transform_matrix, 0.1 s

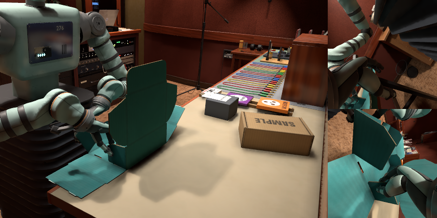R 445 -114 858, 50 -3 -86, 8 100 1, 0, tips 12 35 104, 18 44 105, 1 44 105. L 287 -53 832, 21 -28 -93, 14 96 -26, 61, tips 12 -2 105, 18 -77 105, 3 -76 105. Base. Camera 910 -662 1278, -44 82 -36, 87 49 4
right matrix: -0.861 0.076 0.503 0.445 0.069 0.997 -0.033 -0.114 -0.504 0.006 -0.864 0.858; gripper: 0.000; thumb: 0.012 0.035 0.104; index: 0.018 0.044 0.105; middle: 0.001 0.044 0.105
left matrix: -0.967 0.138 0.215 0.287 0.073 0.956 -0.285 -0.053 -0.245 -0.260 -0.934 0.832; gripper: 0.061; thumb: 0.012 -0.002 0.105; index: 0.018 -0.077 0.105; middle: 0.003 -0.076 0.105
base: 0.000 0.000 0.000

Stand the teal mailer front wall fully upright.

right matrix: -0.863 0.079 0.499 0.447 0.070 0.997 -0.037 -0.115 -0.500 0.003 -0.866 0.853; thumb: 0.018 0.064 0.087; index: 0.016 0.026 0.095; middle: 0.005 0.031 0.098
left matrix: -0.972 0.116 0.202 0.298 0.040 0.938 -0.344 -0.054 -0.230 -0.326 -0.917 0.842; thumb: 0.013 -0.002 0.105; index: 0.018 -0.077 0.106
